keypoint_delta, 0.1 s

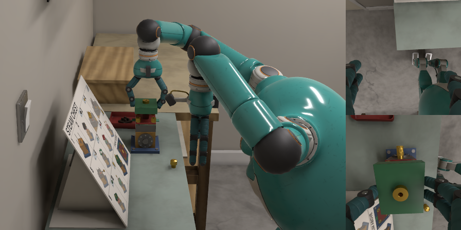R -56 640 1733, 1 100 1, 100 -1 7, 66, tips 0 -46 145, 12 37 146, -12 37 147. L 84 571 1263, 0 100 1, 4 -1 100, 126, tips 0 75 145, 12 -74 147, -12 -74 147. Camera 792, 2 36 93, 100 -4 0

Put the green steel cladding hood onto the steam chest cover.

R500511500515500501485500499t500514499i500488498m500488498 L500500500
